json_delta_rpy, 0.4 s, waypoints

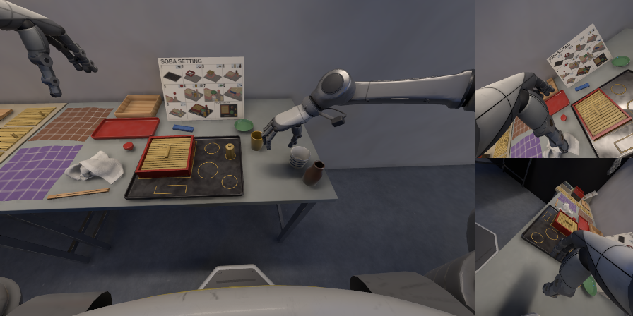R 532 -176 969, 1 0 -100, 7 100 0, 61, tips 12 12 134, 25 90 136, 7 90 135, -11 90 131. L 539 353 1213, 0 0 -100, -100 0 0, 104, tips 9 10 133, 25 -112 135, 6 -113 135, -11 -113 131. Base. Head -3 50. Camera 132 -4 1387, 64 -3 -77, -5 -100 0

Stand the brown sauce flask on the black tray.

{"right": {"position": {"x": -63.9, "y": -131.7, "z": 5.3}, "rotation": {"roll": -0.1, "pitch": 0.7, "yaw": -1.5}, "thumb": {"thumb_x": 0.3, "thumb_y": -0.3, "thumb_z": 0.0}, "index": {"index_x": 0.0, "index_y": 0.2, "index_z": 0.0}, "middle": {"middle_x": 0.0, "middle_y": 0.2, "middle_z": 0.0}, "ring": {"ring_x": 0.0, "ring_y": 0.2, "ring_z": 0.0}}, "left": {"position": {"x": 0.0, "y": -0.7, "z": 0.2}, "rotation": {"roll": 0.1, "pitch": 0.1, "yaw": 0.0}}, "head": {"pan": 0.1, "tilt": 0.0}}
